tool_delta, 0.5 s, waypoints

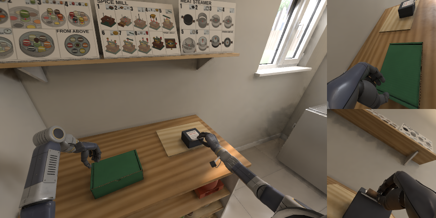R 236 571 635, -45 49 74, -18 -87 47, 0, tips 15 43 124, 21 54 125, 4 54 125, -12 54 122, -28 51 110. L -342 523 414, 5 98 -17, -36 -14 -92, 25, tips 15 -27 124, 21 -67 125, 4 -67 125, -12 -67 122, -28 -69 109. Base. Camera 673, 0 48 88, 100 0 0

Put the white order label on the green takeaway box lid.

R514586483500500500501t501510496i500495498m500497498r500498499l500500500 L500500501500500500499t500501500i500499500m500500501r500499500l500500500 B501499499
